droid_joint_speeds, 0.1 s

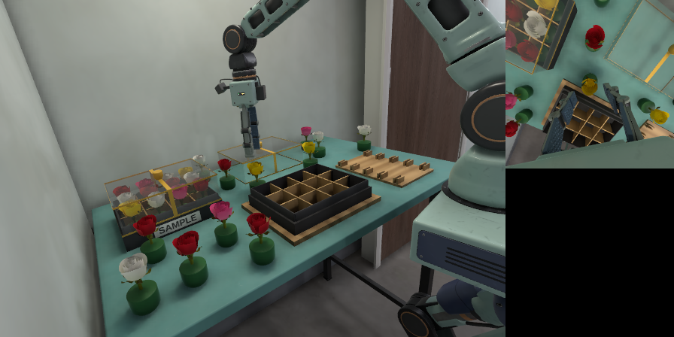R joints 1 29 17 87 -8 64 -18, 552 106 150, 0 1 -100, 58 -82 -1, 64. Torso joints 294. Base. Camera -42 590 371, 73 -58 -35, -66 -75 -12

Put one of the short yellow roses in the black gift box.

[0.00, 0.01, 0.00, 0.00, 0.00, -0.01, 0.00, 0.54, 0.000, 0.000, 0.000, 0.00]
